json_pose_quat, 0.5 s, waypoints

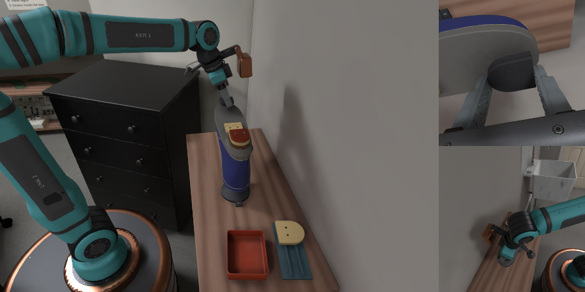R 557 222 248, 36 -1 -93, 3 100 0, 50. Camera 389 -580 672, 14 78 -61, 98 -17 0
{"arm": {"position": [0.557, 0.222, 0.248], "rotation": [0.182, 0.015, 0.983, -0.003], "gripper": 0.050}}

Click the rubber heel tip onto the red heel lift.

{"arm": {"position": [0.554, 0.070, 0.284], "rotation": [0.183, 0.015, 0.983, -0.003], "gripper": 0.040}}
